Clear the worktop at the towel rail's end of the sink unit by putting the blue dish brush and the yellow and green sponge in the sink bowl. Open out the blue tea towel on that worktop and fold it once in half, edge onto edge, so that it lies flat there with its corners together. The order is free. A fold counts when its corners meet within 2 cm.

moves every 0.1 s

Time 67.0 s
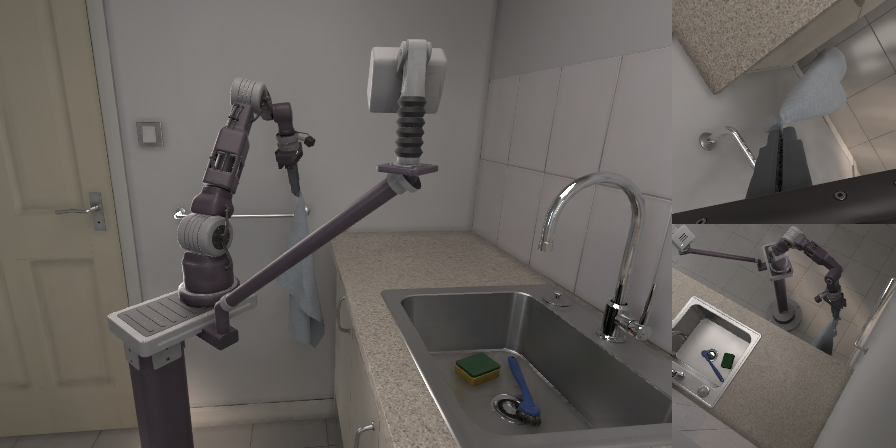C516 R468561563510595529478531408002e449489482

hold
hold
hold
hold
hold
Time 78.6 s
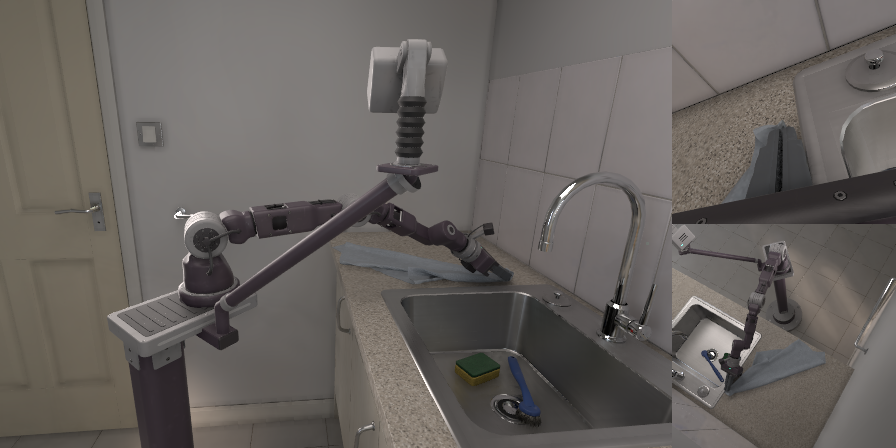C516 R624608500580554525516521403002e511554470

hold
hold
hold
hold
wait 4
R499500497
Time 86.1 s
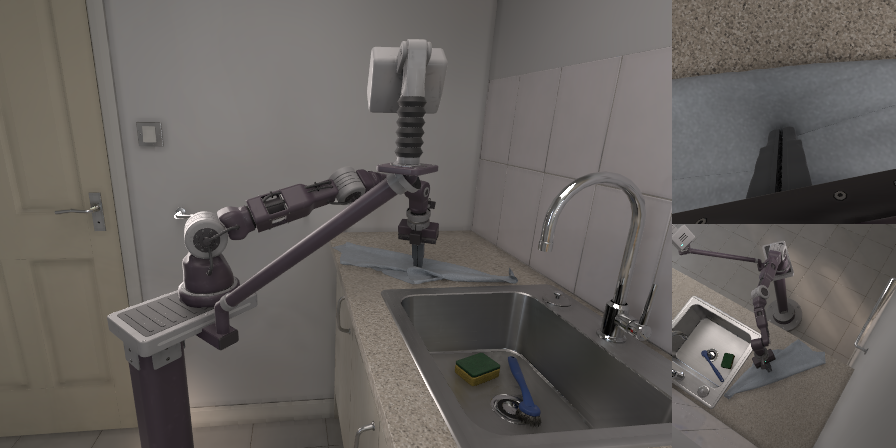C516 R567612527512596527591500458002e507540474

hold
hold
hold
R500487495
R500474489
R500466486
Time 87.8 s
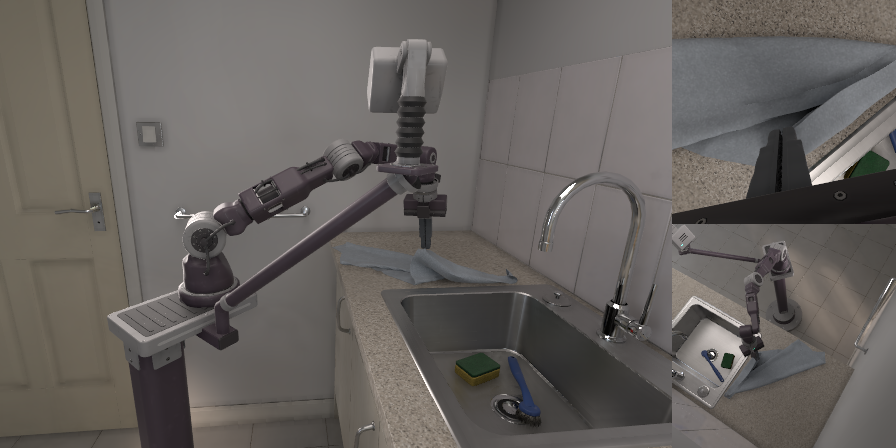C516 R567588507514598515594492466002e504522463

R502492453491492501500
R503503453493492502500
R504511452494491503500
R505517454495491504500
R505520457495491504500
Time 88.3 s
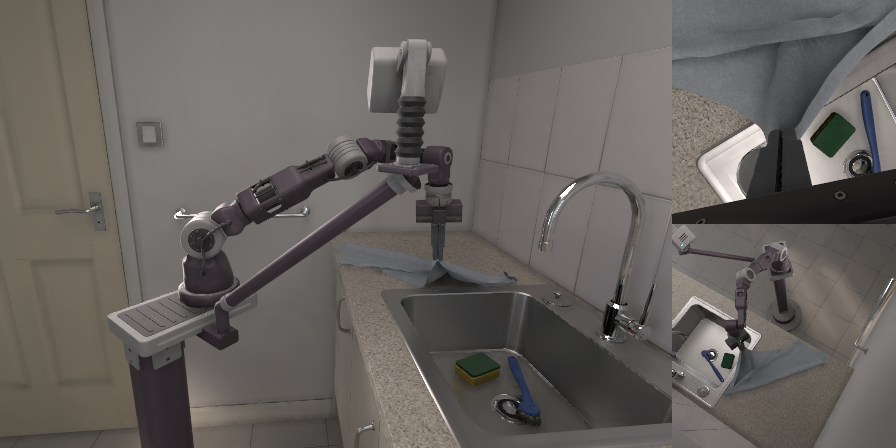C516 R569590483508599506598493481002e506522453

R504523462496493503500
R503524468498494502500e506509477
R502526473499495501500
R502528476499495501500
R501529477498495501500
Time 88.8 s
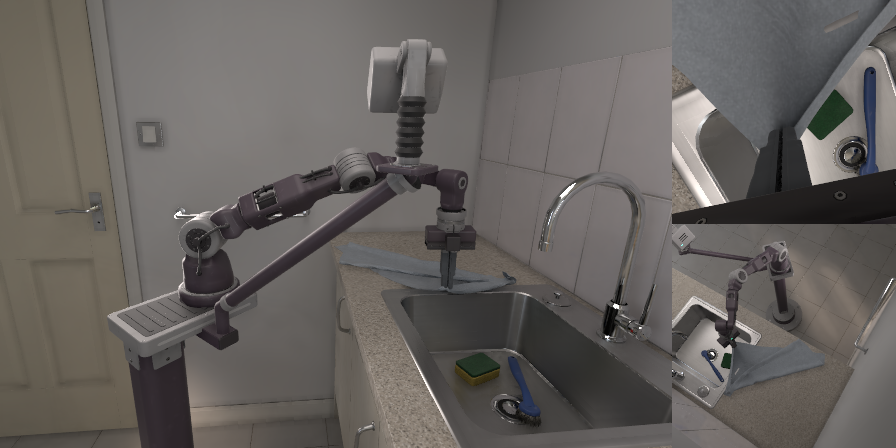C516 R571603466504600502600496492002e510527443

R501526479499495501500
R501517486
hold
hold
hold
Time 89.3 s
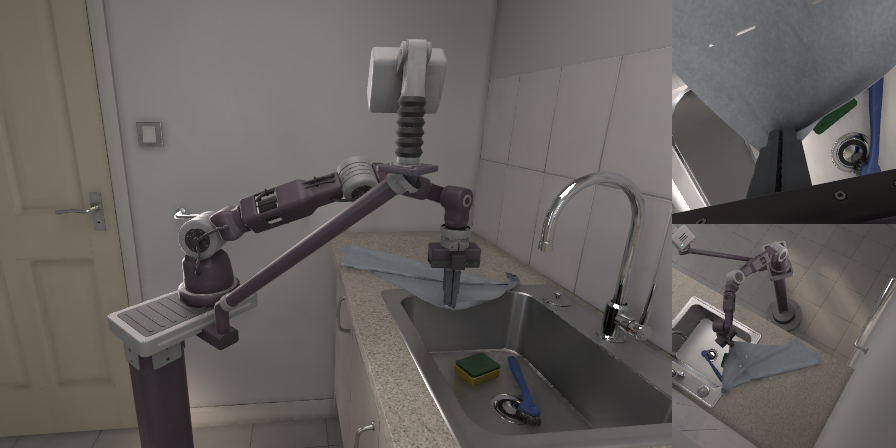C516 R572610461503600502600497497002e511530439

hold
hold
hold
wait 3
R500501500
R500502500
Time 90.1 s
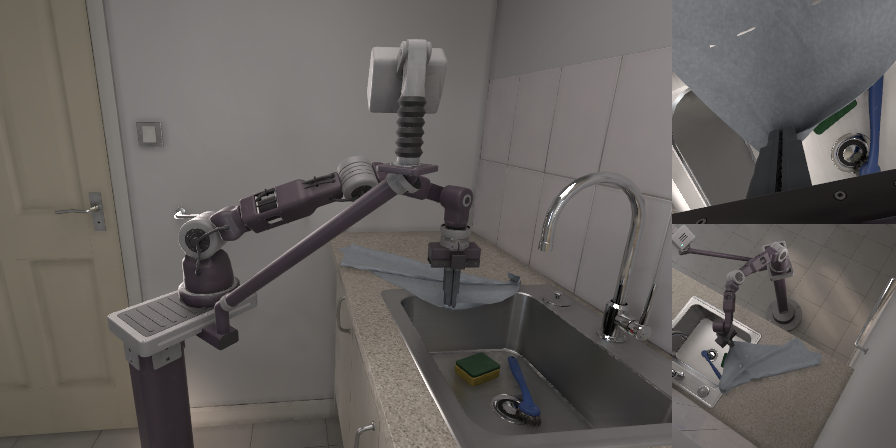C516 R572610461503600502600497497002e511530439

R500505500
R500505500499500500522
hold
hold
hold
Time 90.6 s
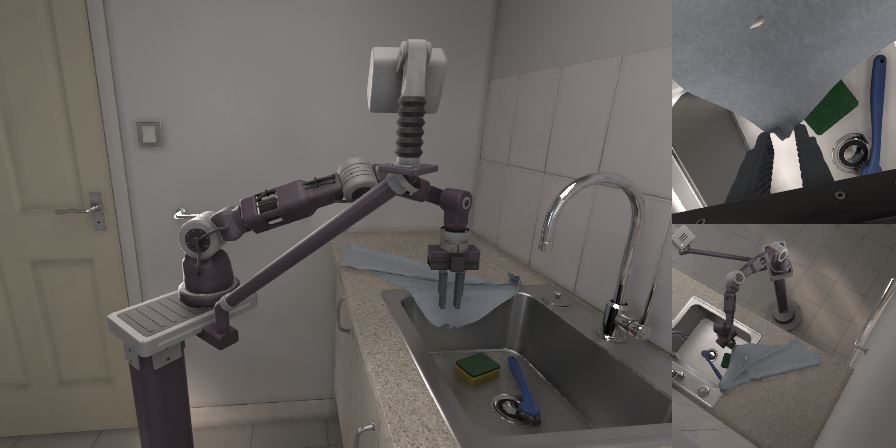C516 R572612461503600501600497497024e511531440

hold
hold
hold
hold
hold
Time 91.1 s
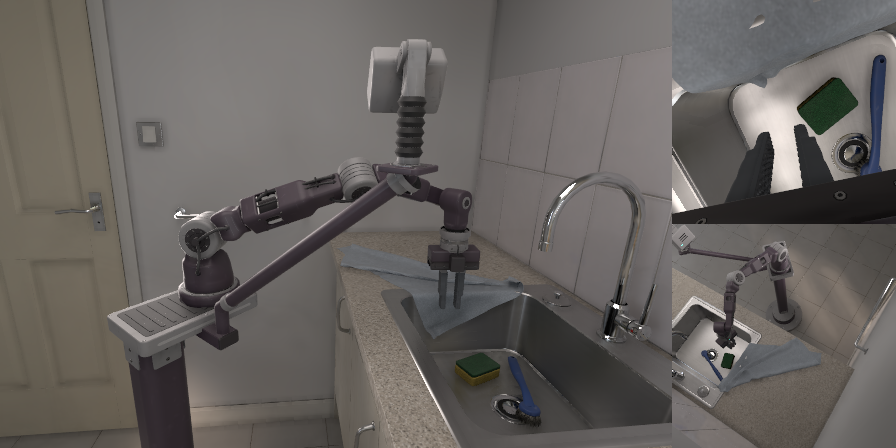C516 R572612461503600501600497497024e511531440

hold
R499489503
R499470507
R496460515501500500500
R491465522501501500500
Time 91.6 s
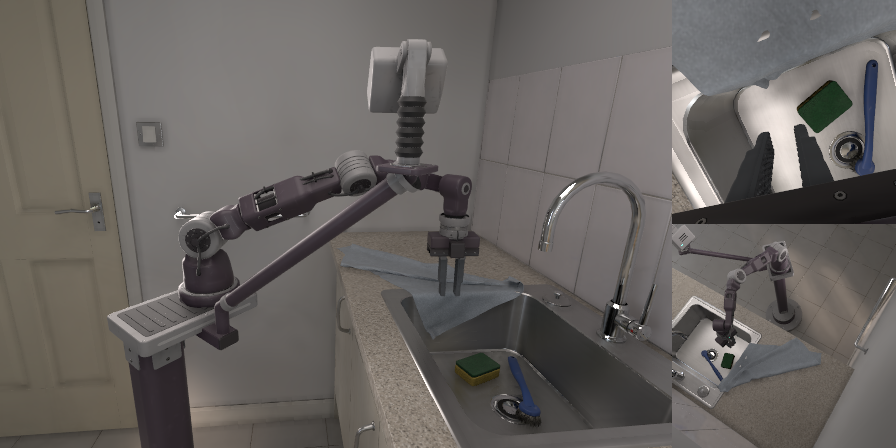C516 R571602464503600501600497497024e510527442

R484478530502503500500
R477491538503506500500
R472500543503507500500e489480508
R470504544503507500500
R470504546504507500500
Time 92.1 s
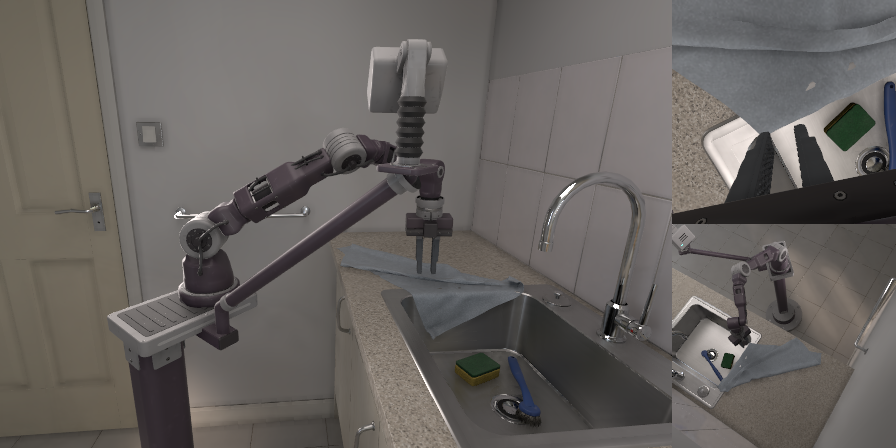C516 R559597482505600505599496487024e504516447

R470503546504507500500
R470503546504506500500
R471504545504506500500
R471504545504507501500
R471503545504507500500e491494521
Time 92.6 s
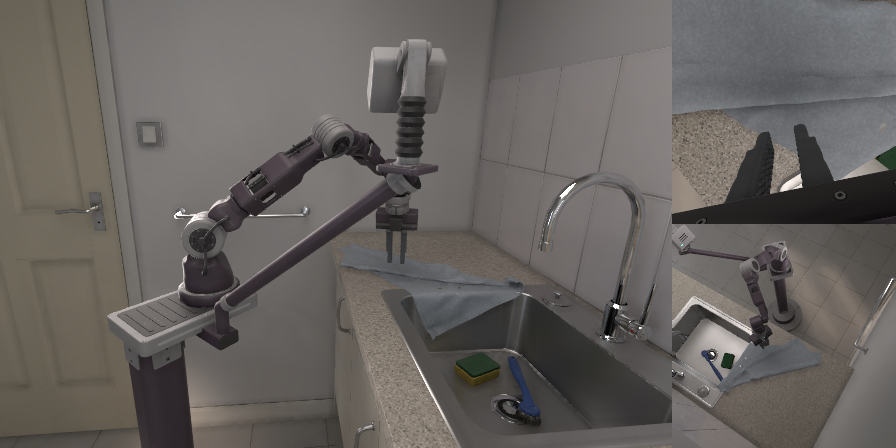C516 R543599505506599510597497475024e497510457

R471504545504507500500
R470504545504506500500
R470503545504506500500
R471503545504507500500
R471504545504507500500
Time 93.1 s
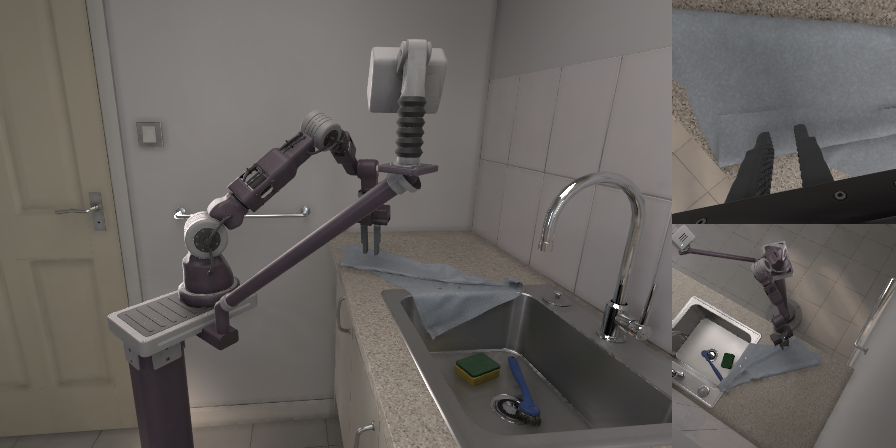C516 R528601528508598515593498463024e491508470

R471504545504507500500
R476503536503505500500
R488501519
hold
hold
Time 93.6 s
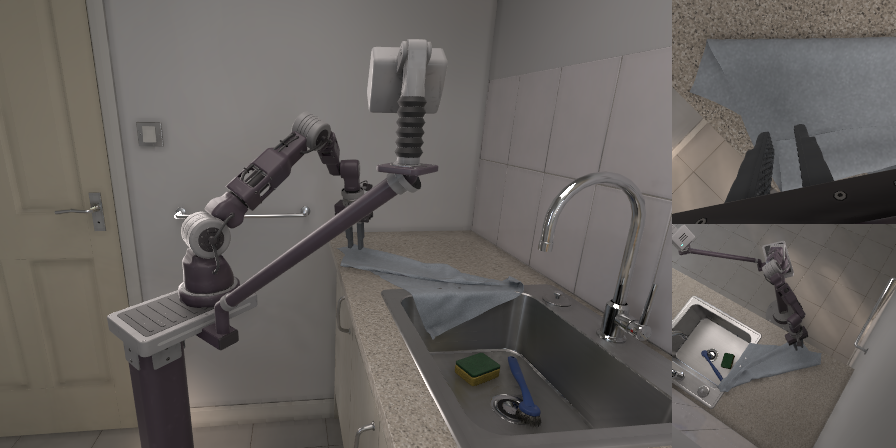C516 R518602542509598518590500456024e485509480

hold
hold
R501514494502502499500
R501527490503504498500
R501528491502504499500
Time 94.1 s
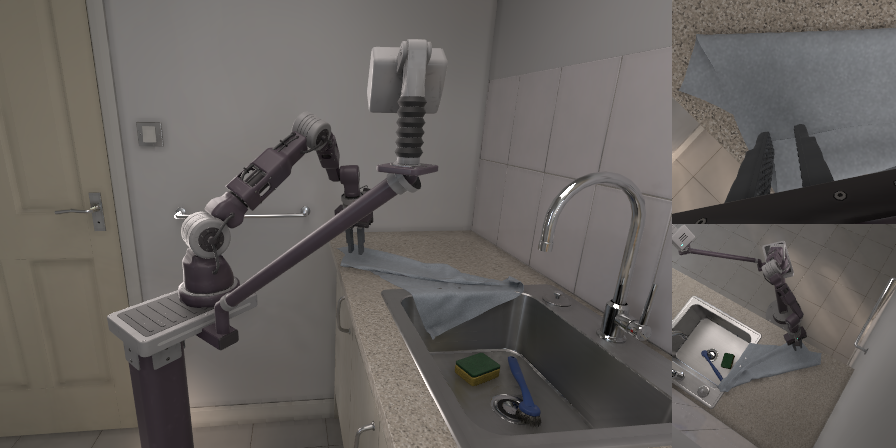C516 R519607540511597520589500454024e486509480

R500519496e504505501
R500509499501501500500
R500503499
hold
hold
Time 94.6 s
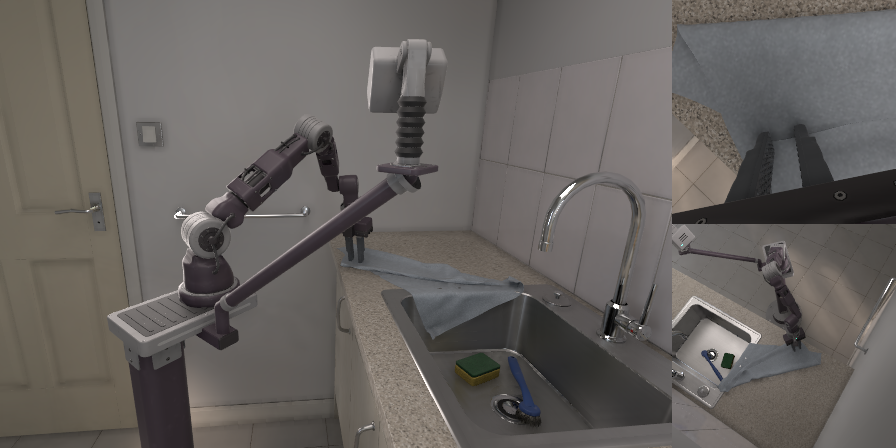C516 R519612539511597522588500452024e487510480

hold
R500500500
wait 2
R500501500500500500490
R500501500500500500490
R500500499500500500490
hold
R500501500500500500490
R500501500500500500493
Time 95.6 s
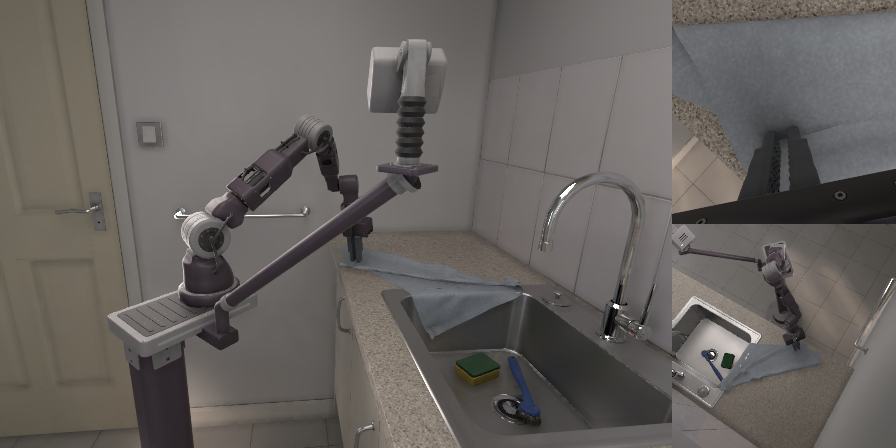C516 R519612539512597522588500452011e487510480

R500500500500500500495
hold
hold
R500501500
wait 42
R502486503
R504471505
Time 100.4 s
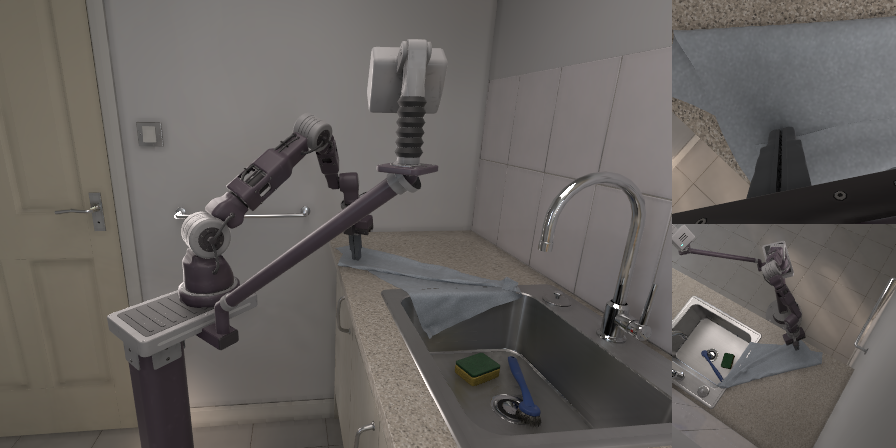C516 R519608539512597521588500452001e486509479

R505463506500500500495
R505466505
R504478503
hold
hold
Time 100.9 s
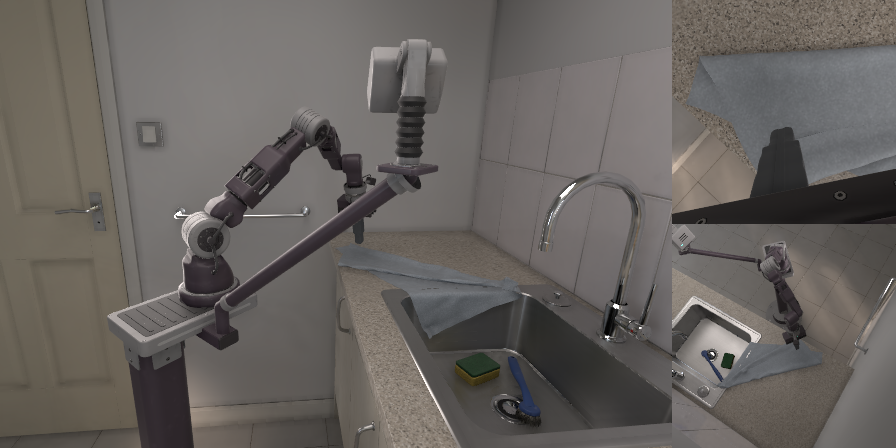C516 R521597541512597521588500452000e485506477

hold
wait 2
R502504496501502500524
R504510491501503499500
R505518490501503499500
R504523492
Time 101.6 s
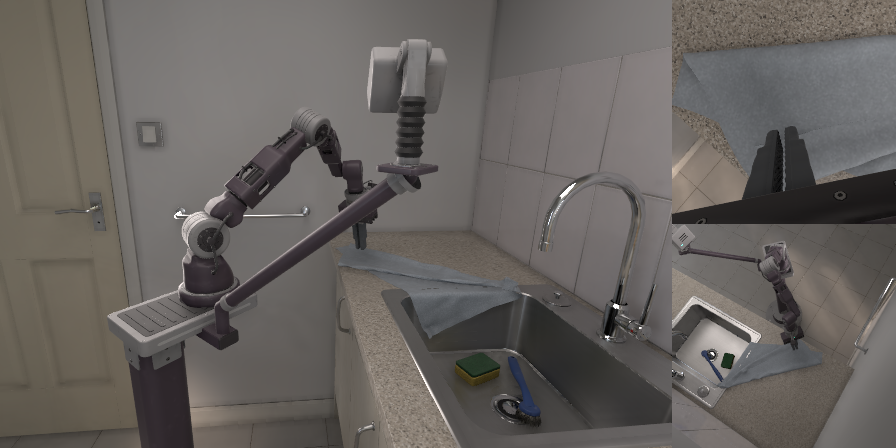C516 R523602538513597522586500449017e485506476

R502525493
R501524494
R501518496
R501512499
R500506500
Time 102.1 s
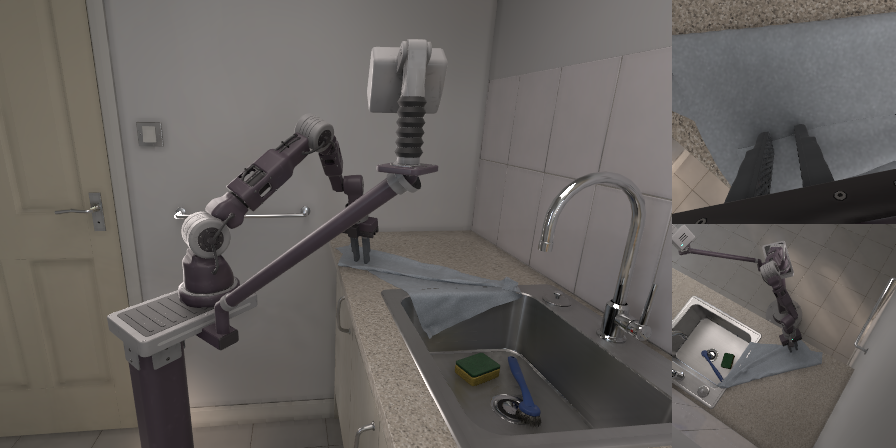C516 R523612536513597522586500449024e487509478

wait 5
R500501500
hold
R500501500
hold
hold
hold
hold
R500501500500500500490
R500501500500500500490
R500501500500500500490
hold
R500501500500500500491
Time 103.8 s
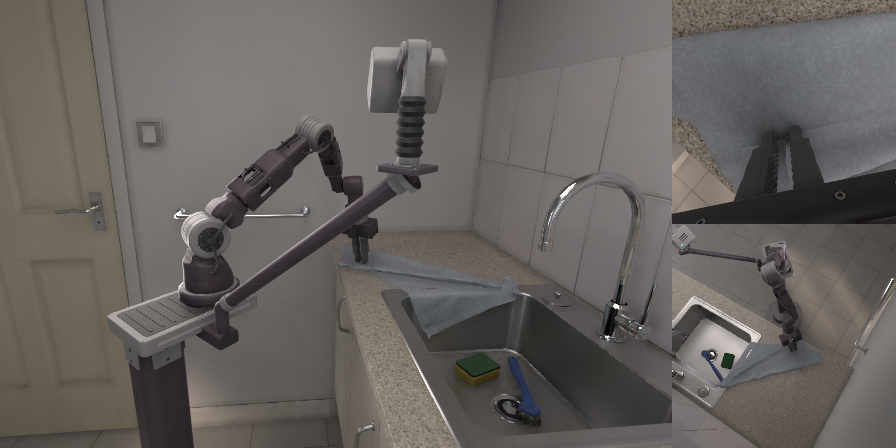C516 R523612536513597522586500449014e487509479

R500501500500500500493
R500501500500500500493
hold
R500500500500500500495
hold
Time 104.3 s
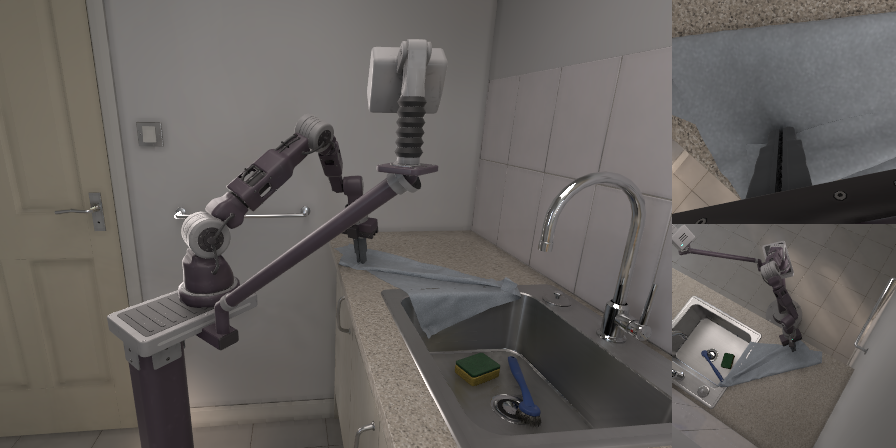C516 R523612536513597522586500449002e487509479

R500501500
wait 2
R503486501
R506472503
R507464503
R507466503
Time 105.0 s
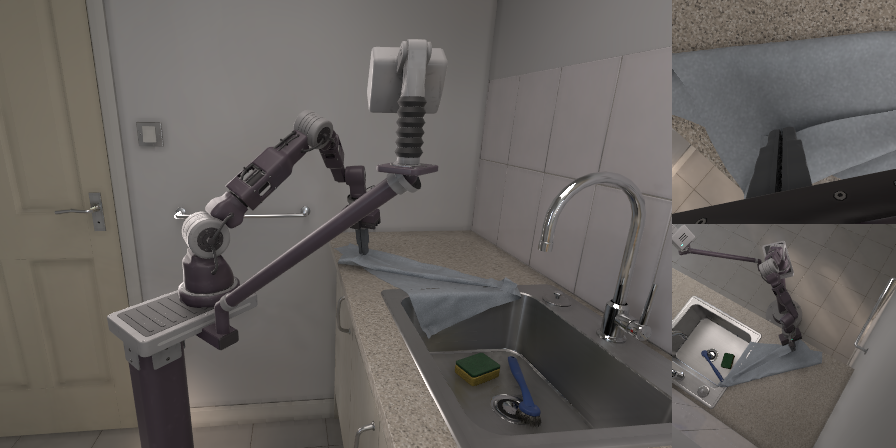C516 R525603537513597522586500449002e487507476

R504478502
R501492501
hold
hold
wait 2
R507479507501501499500
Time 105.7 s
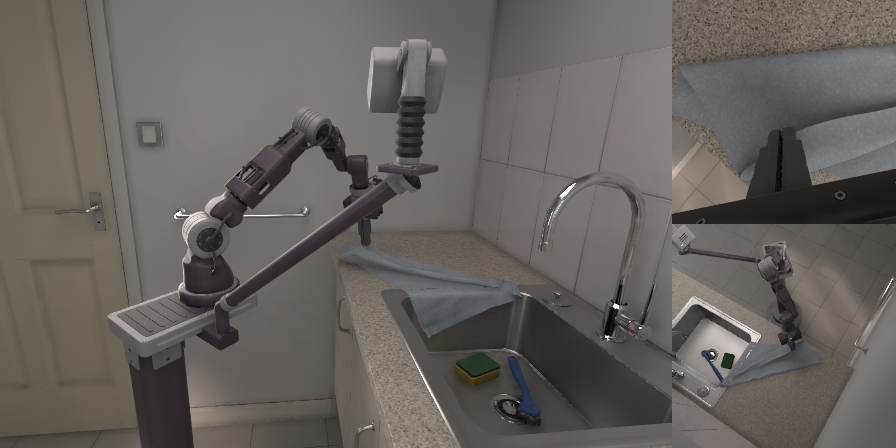C516 R526597537513597522586500449002e486506475

R514459514502503498500
R519450518503504498500
R521452521504504498500
R526457525507504495500
R530462529511505491500
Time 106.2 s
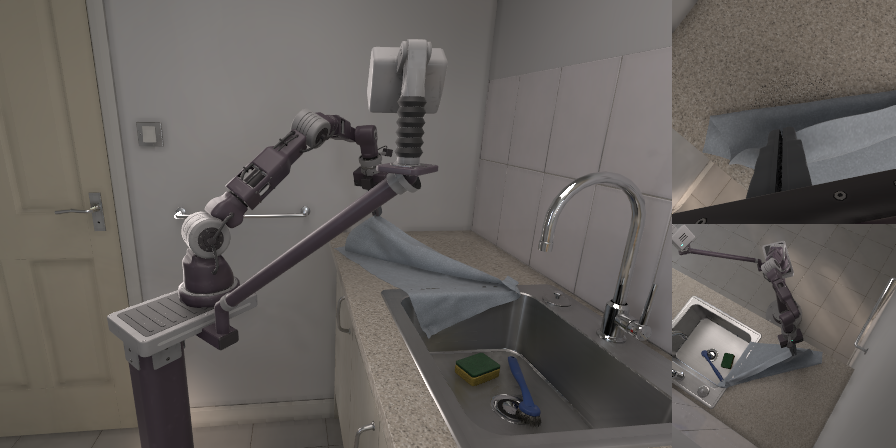C516 R536573548520594529583500444002e485507478

R535469534514506489500
R537476538515506488500
R536487541515505487500
R532497543515505487500
R529509544516506486500e502519517
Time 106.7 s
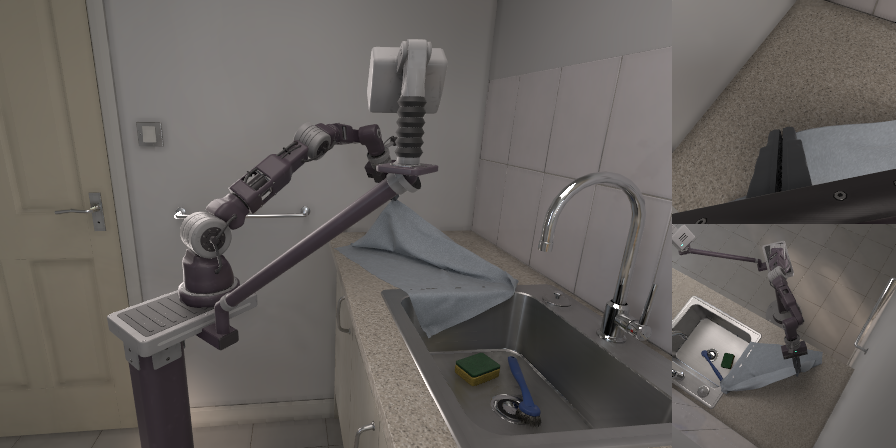C516 R553566568540578548576500436002e486515487

R525518544515506486500
R518526543514504488500
R512530540513503491500
R505534534510501495500
R499537529508499498500
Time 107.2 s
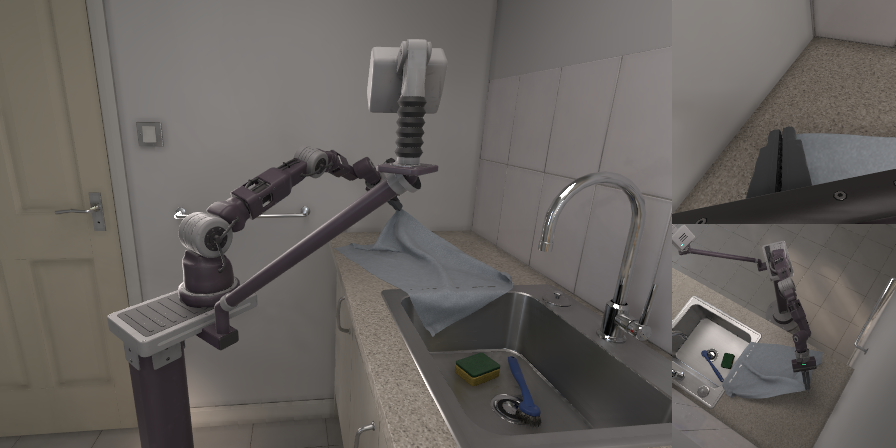C516 R559580587553560559573503431002e484528499

R495540526507499499500
R493541525507499500500
R493539524507499500500
R495538521506499501500
R498533513504499500500
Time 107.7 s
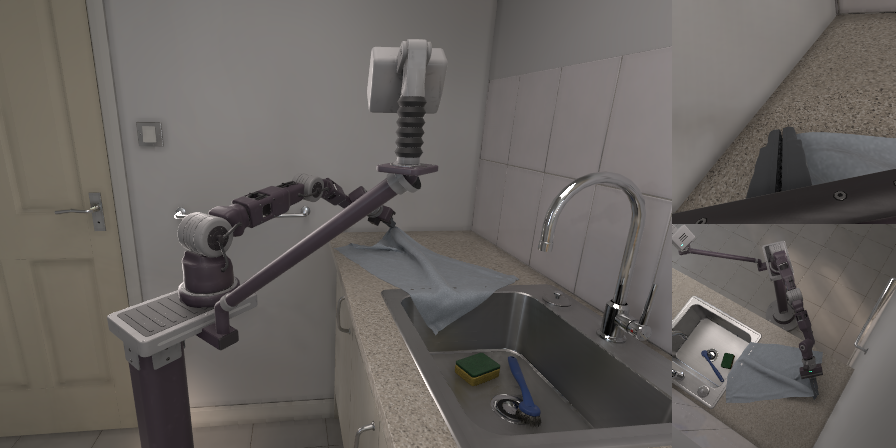C516 R556600599552554566574511433002e481547508

R504528502502501500500
R507523496
R507520494
R505512496500501500500
R502505498
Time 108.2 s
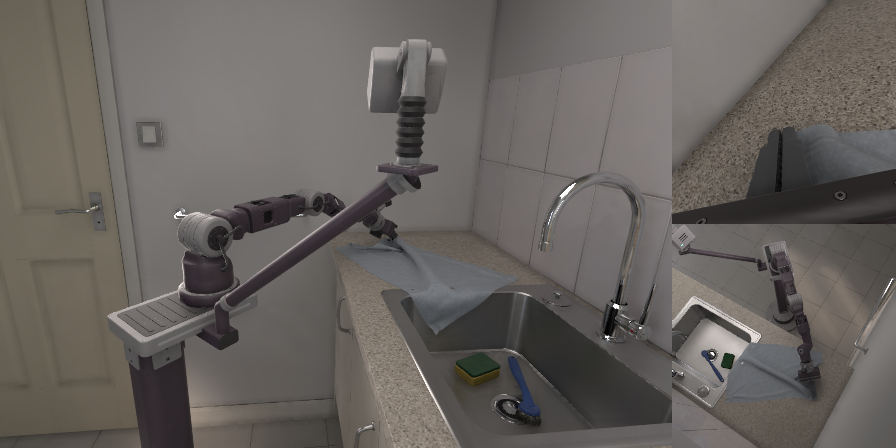C516 R559609598553553566573512433002e482557509

hold
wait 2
R500502500
R500504500500500500524
hold
hold
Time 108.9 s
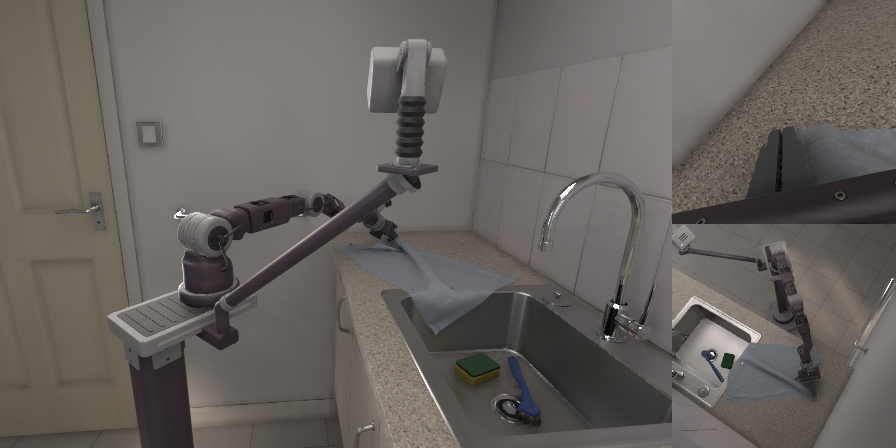C516 R559610598553553566573512432008e482558509

hold
hold
hold
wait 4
R499499499
R496483496
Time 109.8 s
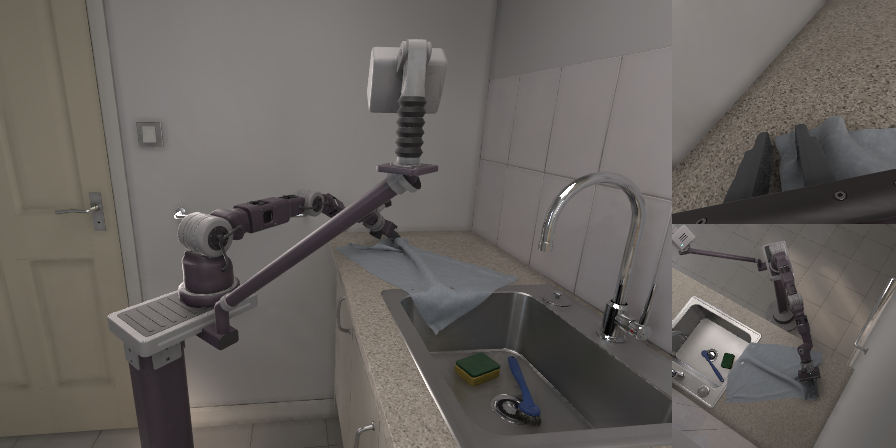C516 R558609597553553566573512432026e481558509

R493466493
R486465489496498502500
R478479489491495504500
R471493489487492505500
R467502489486490506500
